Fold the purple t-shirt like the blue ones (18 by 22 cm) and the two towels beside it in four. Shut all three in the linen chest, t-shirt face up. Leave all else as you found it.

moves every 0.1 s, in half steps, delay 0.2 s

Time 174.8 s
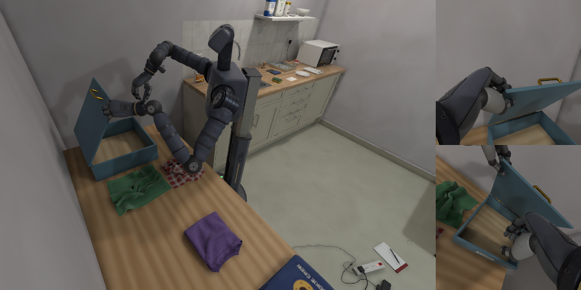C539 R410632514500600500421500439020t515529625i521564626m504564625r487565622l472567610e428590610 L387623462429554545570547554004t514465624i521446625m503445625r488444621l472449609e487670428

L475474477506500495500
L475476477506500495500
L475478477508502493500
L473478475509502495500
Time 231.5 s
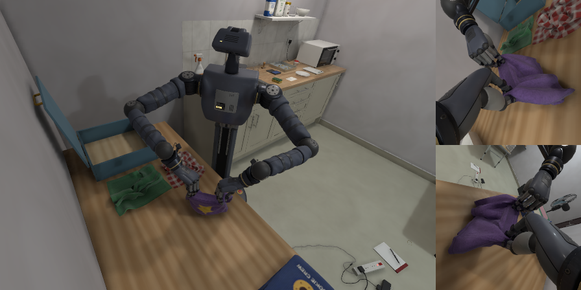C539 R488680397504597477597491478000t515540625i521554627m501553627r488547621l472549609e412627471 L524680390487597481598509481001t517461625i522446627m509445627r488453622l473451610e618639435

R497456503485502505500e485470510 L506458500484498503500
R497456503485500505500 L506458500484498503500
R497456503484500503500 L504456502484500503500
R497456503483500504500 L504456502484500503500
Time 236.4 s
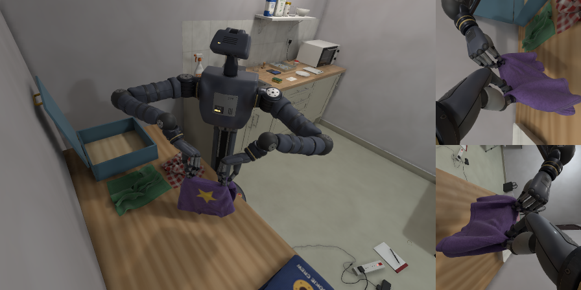C539 R487648392498583444598491482000t515540625i521554627m501553626r488547621l472549609e401613469 L522648385479583448597510477001t517461625i522446627m509445627r488453622l473451610e627628428

R506504540511500498500 L510504539510498496500
R505504543511500498500 L511504541511498498500
R505506543511502498500 L511506541511500498500
R506508540511502498500 L511506541510500496500
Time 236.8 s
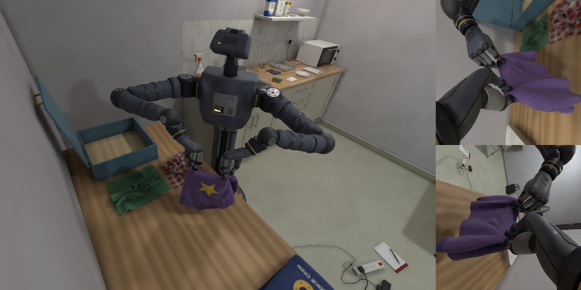C539 R489648401499587451598491482000t515540625i521554627m501553626r488547621l472549609e400613471 L524649394481587454597510478001t517461625i522446627m509445627r488453622l473451610e630627430

R507508539511500498500 L511508541512498495500
R506510540511500498500e497496508 L510510539513498497500
R506512540514500498500e492494509 L510512539513500497500
R507514539514500498500 L511514538513500497500e511496509
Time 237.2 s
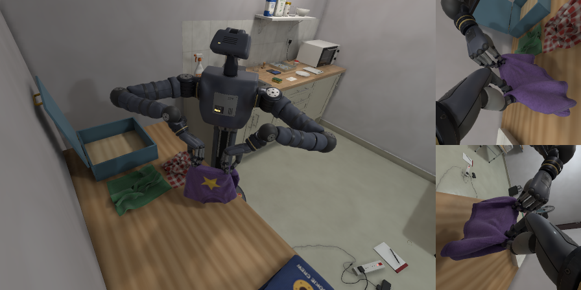C539 R491650411501591458598490480000t515540625i521554627m501553626r488547621l472549609e398614473 L526650403483591461597510479001t517461625i522446627m509445627r488453622l473451610e632627432

R506520534514502498500 L510520533515500495500
R503526531514502498500 L509526532515500495500
R502532527514500498500 L508532528516500497500
R503534521514500498500 L506534519514498498500
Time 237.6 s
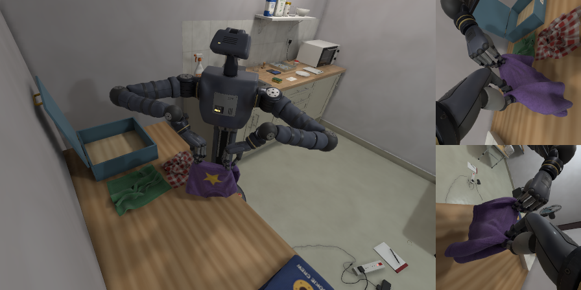C539 R493654419502594467597490479000t515540625i521554627m501553626r488547621l472549609e398613475 L528654412485594471597509480001t517461625i522446627m509445627r488453622l473451610e634627434

R499538508513500497500 L504538505513498497500
R496540493511500498500 L501540492510500496500
R493536480509500498500 L499538480507500496500
R491532471507500499500 L496532471506500498500
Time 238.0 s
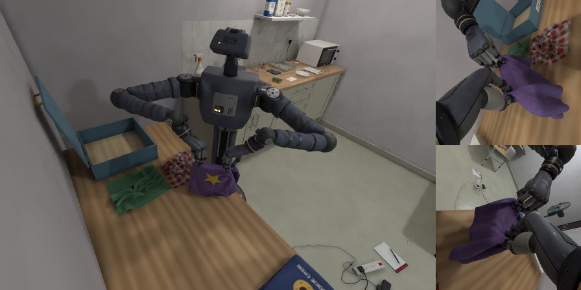C539 R494661424504597477597490478000t515540625i521554627m501553626r488547621l472549609e397616475 L529661416487597481598510481001t517461625i522446627m509445627r488453622l473451610e635629435

R491528465506500500500 L494528466506500498500
R491526465506500500500 L494526463506500498500
R490522461504500499500 L496522461504500499500
R489518459504500499500 L494518460504500499500
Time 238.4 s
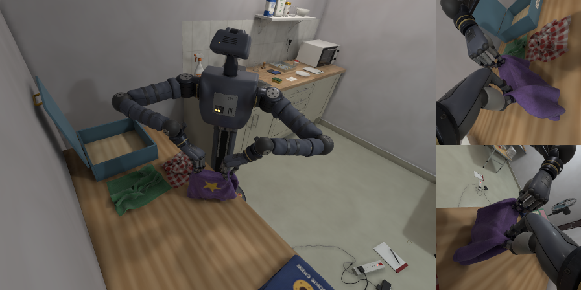C539 R492668418505598482597491478000t515540625i521554627m501553626r488547621l472549609e399620473 L528668411488598486598509481001t517461625i522446627m509445627r488453622l473451610e632633433

R489514459506502500500 L493514458504498499500
R489510457506502500500 L493512456504498499500
R489510457504500499500 L493510456504500499500
R489510457504500499500 L493510456504500499500
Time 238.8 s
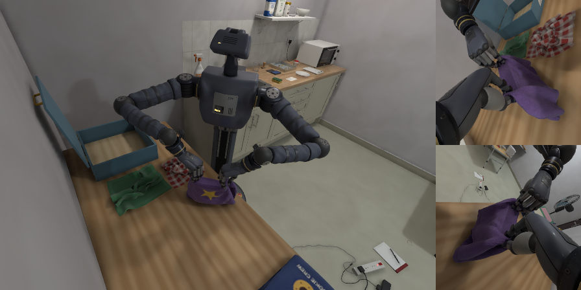C539 R491673410506599486597491477000t515540625i521554627m501553626r488547621l472549609e402623469 L526673403489599490598509482001t517461625i522446627m509445627r488453622l473451610e627635431

R487510458504500499500 L493510456504500499500
R490512458503500500500 L493512456503500497500e474498483
R489516459504500502500e520502477 L493516458503498497500
R489518459506500500500 L494518460504498499500
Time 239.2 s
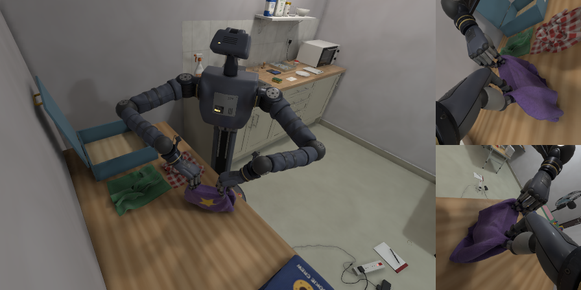C539 R489675401508599490597490477000t515540625i521554627m501553626r488547621l472549609e406625465 L524675393489599494598510482001t517461625i522446627m509445627r488453622l473451610e621637427

R490522461 L494522460504500499500
R490526464503500500500 L494524463503500497500
R490526464504500499500 L495526464503500497500
R491526465 L495528464
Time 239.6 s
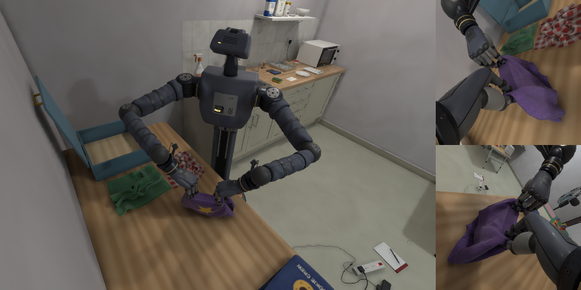C539 R487679392508599493597491477000t515540625i521554627m501553626r488547621l472549609e411627460 L522679385490599497598509482001t517461625i522446627m509445627r488453622l473451610e615637424

R491528468503502500500 L497530466503498500500
R491530468506502500500 L495530467504498499500
R491532468 L497532469
R491534471 L497534469502500499500
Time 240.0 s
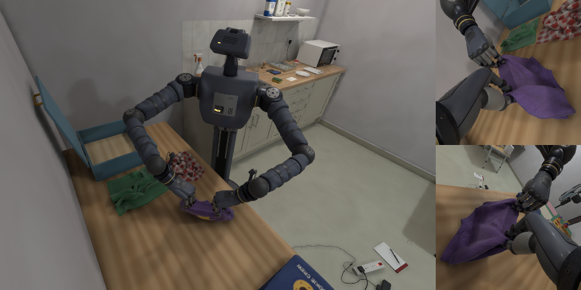C539 R485686384508600497597491476000t515540625i521554627m501553626r488547621l472549609e418632455 L521686377491600500598509483001t517461625i522446627m509445627r488453622l473451610e606640421

R491534474 L496534471
R491534474 L496536474
R492536475 L497538476
R493538477e528510484 L500538476
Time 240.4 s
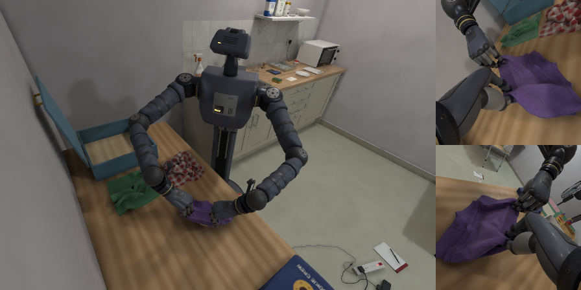C539 R484693378509600498597491476000t515540625i521554627m501553626r488547621l472549609e424636452 L519693370491600502598509483001t517461625i522446627m509445627r488453622l473451610e598643420

R494540478 L499540477
R494540481 L499540480
R493540485 L500542484
R492542488 L500542487
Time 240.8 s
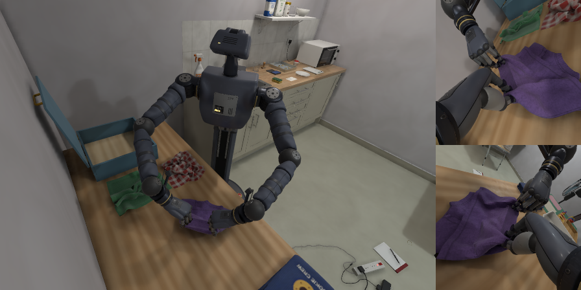C539 R483701373509600498597491476000t515540625i521554627m501553626r488547621l472549609e431639449 L518701366491600502598509483001t517461625i522446627m509445627r488453622l473451610e591645419

R495540491 L501540489
R496534493 L502534490
R496526495 L503526495
R497518497 L503520497
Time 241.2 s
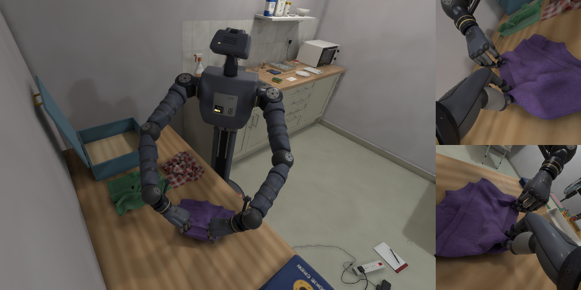C539 R482710371509600498597491476000t515540625i521554627m501553626r488547621l472549609e437643447 L518710363491600502598509483001t517461625i522446627m509445627r488453622l473451610e585647419

hold
hold
R496502501
hold
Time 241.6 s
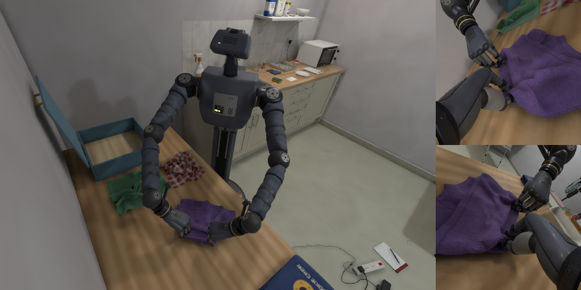C539 R483713370509600498597491476000t515540625i521554627m501553626r488547621l472549609e439644447 L518713363491600502598509483001t517461625i522446627m509445627r488453622l473451610e583648420

Rt506545473 Lt505456474i496528486m496516492
Rt504533483i498480491m504491495r499506501l499505501 Lt503468483i498519491m495511494r499495500l498495500
R494500500t501507495i500499498m503507500r498515501l499512501 Lt500493495i499499498m495497498r500489500l497487501
Rt500487499i500513499m502514499r500519501l500518501 Lt499512499i500488499m496489498r499480500l499483500
R496500501500500500500t499483499i499513498m501514498r501513500 L504500499t501516500i503484499m499486498r500486500l501483500
Rt499479501i499514498m501512498r501510500 Lt500519501i502486498m499488498r501491500l503492499
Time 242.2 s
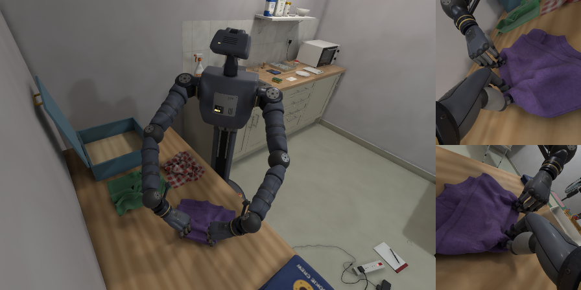C539 R482713370508600498597491476000t516541625i522556627m503556627r487553622l471554610e439644447 L518713363491600502598509483002t514461624i519444627m505443627r487448622l471446610e583648420

Rt500491500i499507499m501504499l501506499 Lt500508501i500494500m499494500r501495500l501494499
Rt500498500i500502500m500500501 Lm499500500
Ri500498501m500498501 Lt500498501i499502501m500502501
Li500502500
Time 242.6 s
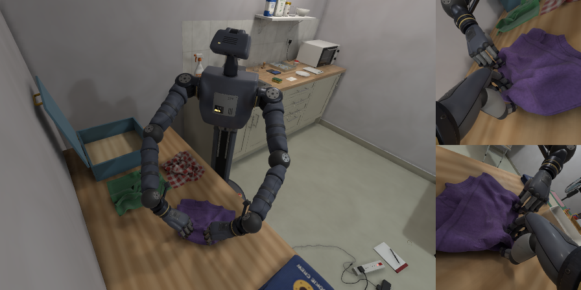C539 R482713370508600498597491476033t515523624i521571625m504571625r488568622l472568610e439644447 L518713362492600501598509483033t515477624i522429625m504429625r488433622l473431609e583648420

L500500500t500499500
R499498498
R497498500 L503498500
hold
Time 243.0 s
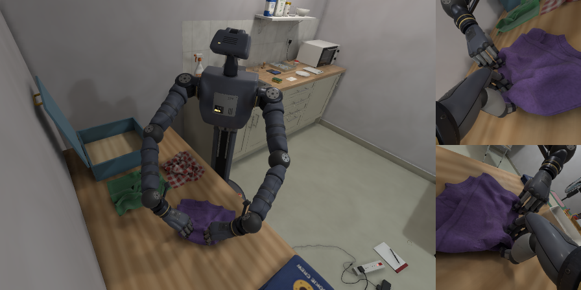C539 R482713370508600498597491476030t515524624i521569626m504569626r488569622l472572609e439644447 L518713362492600501598509483029t515475625i521431625m504431626r488431622l472428609e583648420

R498498501 L503498500
R498498501
L502498499
hold
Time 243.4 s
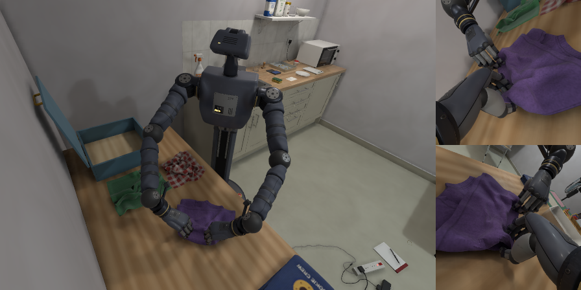C539 R481712370508600498597491476029t515524624i521569626m504569626r488569622l472572609e438644447 L519713362491600501598509483029t515475625i521431625m504431626r488431622l472428609e584648420

hold
hold
R497486500 L503488500
R494472500 L506474498e519484494
R492458499 L507458496
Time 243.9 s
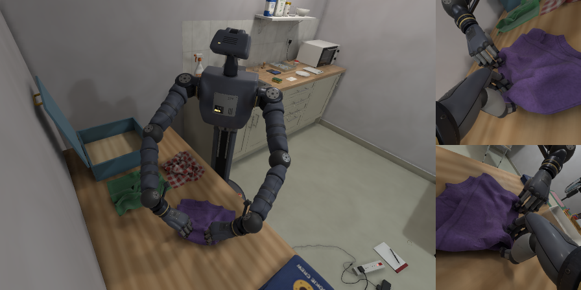C539 R481712370508600498597491476029t515524624i521569626m504569626r488569622l472572609e438643447 L519712362491600502598509483029t515475625i521431625m504431626r488431622l472428609e585648420

R490448504 L510448499
R489444509500504500500e457468511 L513444502499496498500
R489446515500510503500 L515446508499490498500
R488450523498514504500 L519450518496486498500
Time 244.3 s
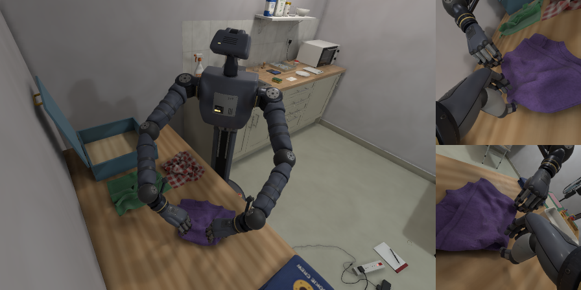C539 R479704370508600498597491476029t515524624i521569626m504569626r488569622l472572609e433640448 L520704362492600501598509483029t515475625i521431625m504431626r488431622l472428609e589644418

R488454532497516503500 L524454527496484498500
R487460540497516503500 L527460532496484498500
R488464545498516504500 L530464535496484498500
R489470549498514504500 L531470539497486497500
